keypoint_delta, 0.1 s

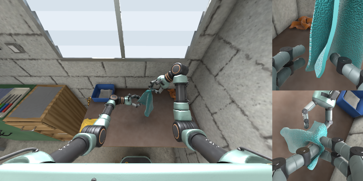R 118 511 432, -52 85 11, -47 -39 79, 0, tips 0 -7 142, 12 10 145, -12 9 144. L 34 686 447, 92 34 19, 21 0 -98, 40, tips 0 29 146, 12 -28 147, -12 -28 147. Base. Head 0 50. Camera 858, 0 77 64, 100 0 0

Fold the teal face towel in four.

R500500500t500521487i500480489m500481491 L500500500t500500500i500500500m500500500 B500500500 E500500
